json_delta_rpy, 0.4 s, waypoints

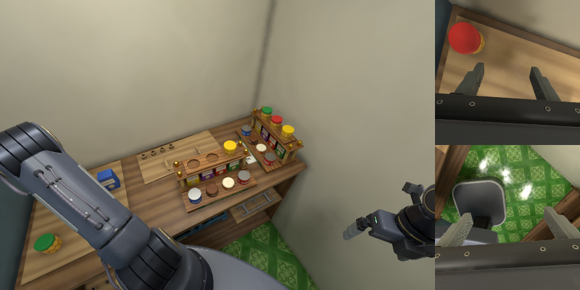R 310 -287 233, 0 0 -100, 0 -100 0, 110. L 169 803 110, 13 30 -95, 90 -43 -1, 70. Base. Head 23 46. Camera 45 33 727, 63 27 -73, 39 -92 0

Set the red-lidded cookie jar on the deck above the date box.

{"right": {"position": {"x": -0.2, "y": 0.0, "z": 0.1}}, "left": {"position": {"x": -49.7, "y": 83.1, "z": -22.6}, "rotation": {"roll": 2.1, "pitch": -1.9, "yaw": 5.6}}}
